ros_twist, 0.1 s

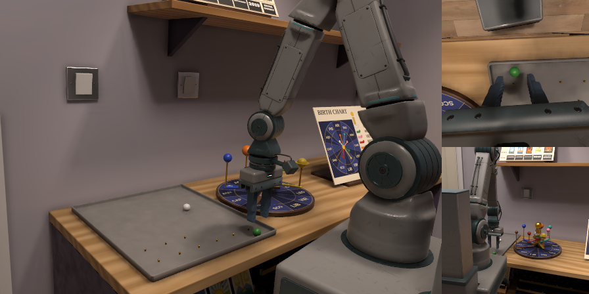R 360 1 62, 0 0 -100, 8 100 0, 39. Base. Camera -127 722 423, 64 -74 -22, -75 -66 6

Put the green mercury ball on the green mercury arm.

twist: {linear: {x: 0.000, y: -0.009, z: -0.107}, angular: {x: 0.00, y: 0.00, z: 0.00}}
gripper: {position: 0.036}
cmd_vel: {linear: {x: 0.000, y: 0.000}, angular: {z: 0.00}}
